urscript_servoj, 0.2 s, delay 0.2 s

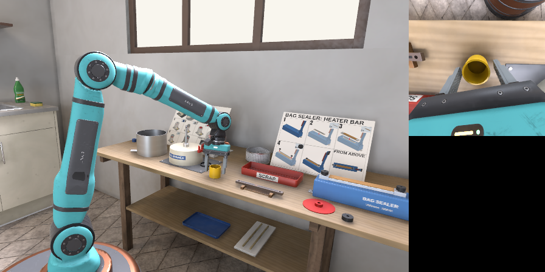R joints 7 7 110 -6 70 -37, 653 -92 32, -14 -9 -99, -54 84 0, 72. Base. Camera -78 -969 470, 59 77 -24, 80 -60 2
servoj([0.1151, 0.1214, 1.9223, -0.1126, 1.2300, -0.6446])
rq_move(89)
set_base([0.000, 0.000, 0.0000])

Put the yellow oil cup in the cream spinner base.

servoj([0.1957, 0.0348, 2.0212, 0.1343, 0.9781, -0.8400])
